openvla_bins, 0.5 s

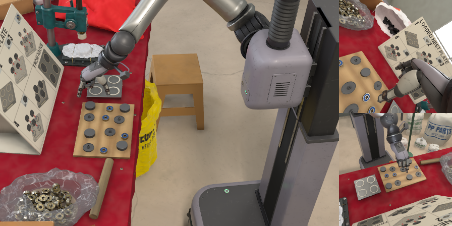R -237 -61 1748, -4 72 69, -99 8 -14, 53, tips 13 -7 104, 13 82 106, 5 37 62, -9 34 56. Base. Camera 1322, 4 -72 -70

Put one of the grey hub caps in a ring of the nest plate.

157 188 150 130 99 100 90 128 137 118 128 120 121 128 128 128 128 128 128 128 128 128
